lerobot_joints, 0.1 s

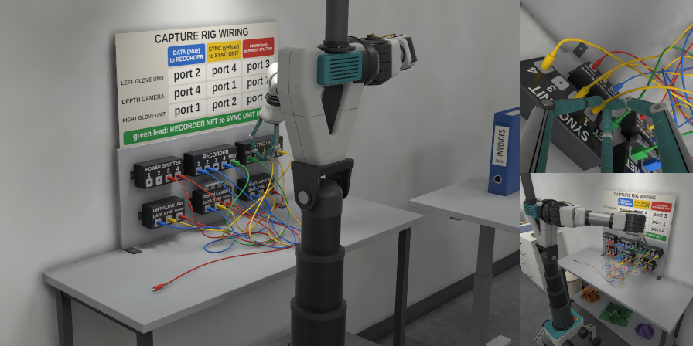R joints 86 70 -105 114 65 -66 -55, 577 -396 212, 29 -6 -96, -26 95 -14, 4, tips 0 -13 198, 2 5 195, -6 4 197. Torso joints 487. Base. Camera -1193 1428 843, 68 -69 -26, -71 -70 1
{"j1.pos": 86.2, "j2.pos": 69.7, "j3.pos": -104.6, "j4.pos": 114.0, "j5.pos": 64.7, "j6.pos": -65.6, "j7.pos": -55.2, "grip.pos": 2, "thumb_x.pos": 0.0, "thumb_y.pos": -12.7, "thumb_z.pos": 197.9, "index_x.pos": 2.1, "index_y.pos": 4.6, "index_z.pos": 195.4, "middle_x.pos": -5.9, "middle_y.pos": 4.5, "middle_z.pos": 196.6, "t1.pos": 487.3, "forward.pos": 0.0, "left.pos": 0.0, "turn_left.pos": 0.0}

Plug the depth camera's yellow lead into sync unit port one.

{"j1.pos": 84.7, "j2.pos": 71.5, "j3.pos": -105.0, "j4.pos": 116.5, "j5.pos": 58.8, "j6.pos": -62.7, "j7.pos": -52.3, "grip.pos": 21, "thumb_x.pos": 0.0, "thumb_y.pos": 15.2, "thumb_z.pos": 185.9, "index_x.pos": -23.9, "index_y.pos": -15.3, "index_z.pos": 179.5, "middle_x.pos": 25.8, "middle_y.pos": -15.4, "middle_z.pos": 177.7, "t1.pos": 487.3, "forward.pos": -0.1, "left.pos": 0.0, "turn_left.pos": 0.0}
